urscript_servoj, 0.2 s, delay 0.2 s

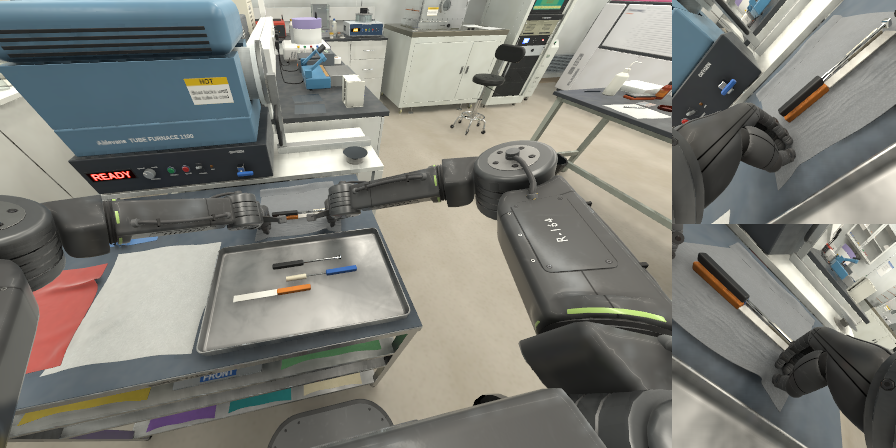R joints 95 27 -118 92 49 -53 87, 608 -94 12, 5 0 -100, 100 0 5, 8, tips 12 31 103, 18 51 105, 3 52 105, -11 52 103, -23 54 92. L joints 96 28 -118 91 50 -52 86, 614 100 12, 5 0 -100, -100 1 -5, 6, tips 13 -33 103, 17 -50 105, 3 -52 105, -11 -53 102, -23 -54 92. Torso joints 615. Base. Camera 132 -15 507, 68 -13 -72, -19 -98 0
servoj([1.6632, 0.4769, -2.0569, 1.6116, 0.8519, -0.9335, 1.5251]) # right
rq_move(231) # right
set_thumb([0.012, 0.031, 0.103]) # right
set_index([0.018, 0.051, 0.105]) # right
set_middle([0.003, 0.052, 0.105]) # right
set_ring([-0.011, 0.052, 0.103]) # right
set_little([-0.023, 0.054, 0.092]) # right
servoj([1.6681, 0.4821, -2.0673, 1.5869, 0.8695, -0.9026, 1.4953]) # left
rq_move(237) # left
set_thumb([0.013, -0.033, 0.103]) # left
set_index([0.017, -0.050, 0.105]) # left
set_middle([0.003, -0.052, 0.105]) # left
set_ring([-0.011, -0.053, 0.102]) # left
set_little([-0.023, -0.054, 0.092]) # left
set_torso([0.615])
set_base([0.000, 0.000, 0.0000])

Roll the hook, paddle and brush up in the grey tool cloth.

servoj([1.6636, 0.4750, -2.0564, 1.6073, 0.8584, -0.9334, 1.5198]) # right
rq_move(185) # right
set_thumb([0.013, 0.021, 0.106]) # right
set_index([0.019, 0.057, 0.106]) # right
set_middle([0.003, 0.053, 0.106]) # right
servoj([1.6689, 0.4802, -2.0667, 1.5823, 0.8763, -0.9020, 1.4889]) # left
rq_move(186) # left
set_thumb([0.013, -0.019, 0.105]) # left
set_index([0.018, -0.055, 0.106]) # left
set_middle([0.003, -0.053, 0.106]) # left
set_base([0.000, 0.000, 0.0002])
